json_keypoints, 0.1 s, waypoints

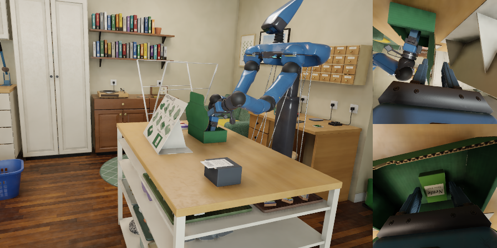R 602 130 859, 17 0 -98, 0 100 0, 69. L 670 304 1030, 13 -87 -48, 99 11 7, 36. Base. Camera 1389 1654 1309, -38 -90 -22, -93 38 5
{"right": {"points": [581.3, 129.7, 977.4, 602.0, 85.3, 859.1, 602.2, 174.4, 859.3]}, "left": {"points": [654.3, 408.3, 1087.8, 697.7, 307.5, 1031.8, 642.2, 301.2, 1028.1]}, "base": [0.0, 0.0, 0.000]}

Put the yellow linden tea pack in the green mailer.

{"right": {"points": [581.0, 129.0, 994.9, 601.6, 84.7, 876.7, 601.8, 173.8, 876.9]}, "left": {"points": [654.4, 407.4, 1088.2, 698.1, 306.6, 1032.1, 641.9, 300.3, 1028.4]}, "base": [0.4, -0.4, 0.000]}
